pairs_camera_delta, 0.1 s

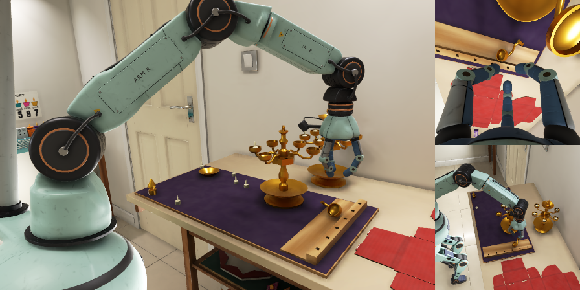R 315 66 781, 5 97 26, 84 -18 51, 31, tips 0 -23 146, 21 12 146, -21 12 147. Base. Camera 418, -6 -97 -25

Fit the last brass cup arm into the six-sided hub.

position x=+5 y=+47 z=+8 rotation rx=-0.4 ry=-3.3 rz=-1.3 grip=+1 thumb thumb_x=+0 thumb_y=+0 thumb_z=+0 index index_x=+0 index_y=+0 index_z=+0 middle middle_x=+0 middle_y=+0 middle_z=+0 | base forward=+0 left=+0 turn_left=+0.0
